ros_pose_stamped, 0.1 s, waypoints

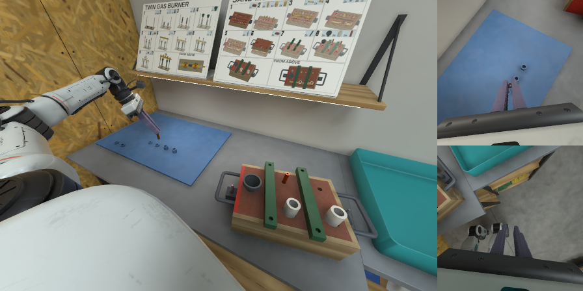R 330 -300 199, 0 1 -100, -26 -97 -1, 20. L 344 683 112, 35 -20 -91, -51 -86 -1, 11. Base. Head 45 38. Camera 132 61 478, 56 55 -61, 70 -71 0
right_pose: {position: {x: 0.3301, y: -0.2997, z: 0.1988}, orientation: {x: -0.991, y: 0.131, z: 0.000, w: 0.003}}
right_gripper: {position: 0.0199}
left_pose: {position: {x: 0.3444, y: 0.6826, z: 0.1121}, orientation: {x: 0.943, y: -0.261, z: 0.200, w: 0.051}}
left_gripper: {position: 0.0109}
base: {forward: 0.0000, left: 0.0000, turn_left: 0.000}
head: {pan: 0.779, tilt: 0.660}

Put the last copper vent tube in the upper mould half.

right_pose: {position: {x: 0.3294, y: -0.3006, z: 0.1982}, orientation: {x: -0.991, y: 0.131, z: 0.000, w: 0.003}}
left_pose: {position: {x: 0.3658, y: 0.6133, z: 0.1388}, orientation: {x: 0.931, y: -0.300, z: 0.197, w: 0.063}}
left_gripper: {position: 0.0000}
head: {pan: 0.771, tilt: 0.662}
